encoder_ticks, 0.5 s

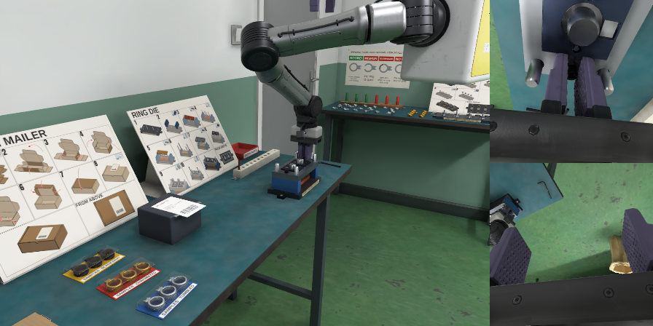R joints 123 24 -108 69 119 -98 42, 598 -170 1394, 0 0 -100, 0 -100 0, 94. L joints 81 41 -127 118 59 -57 -165, 364 197 891, 0 0 -100, 96 28 0, 12. Torso joints 461. Base. Camera -418 1217 1271, 69 -65 -31, -68 -73 0
3451,2326,820,2831,3402,931,2523,94,2969,2514,600,3395,2723,1395,173,12,461,0,0,2048

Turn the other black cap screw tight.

3451,2326,820,2831,3402,931,2523,94,2968,2513,601,3396,2723,1393,175,27,461,0,0,2048
